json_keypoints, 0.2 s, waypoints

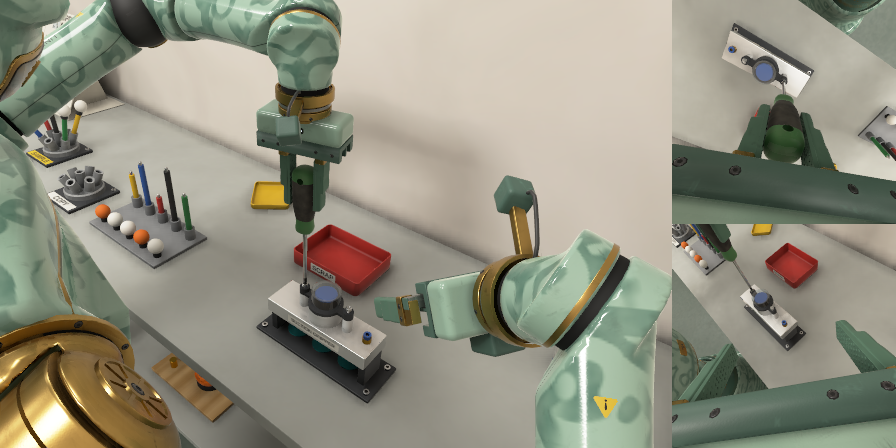R 417 -259 271, 30 69 -66, 92 -39 0, 110. L 426 -26 275, 1 0 -100, -45 90 0, 32. Base. Camera 80 -455 614, 57 60 -57, 75 -66 5
{"right": {"points": [381.4, -342.0, 350.0, 357.3, -233.6, 270.9, 476.4, -284.7, 270.6]}, "left": {"points": [424.6, -26.3, 395.1, 414.3, -3.0, 275.0, 437.3, -49.2, 275.2]}, "base": [0.0, 0.0, 0.000]}

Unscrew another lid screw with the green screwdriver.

{"right": {"points": [382.4, -341.8, 349.6, 358.1, -233.3, 270.6, 477.5, -284.6, 270.2]}, "left": {"points": [427.4, -27.8, 390.6, 419.4, -22.1, 270.6, 435.9, -33.7, 270.7]}, "base": [0.1, -0.2, 0.000]}
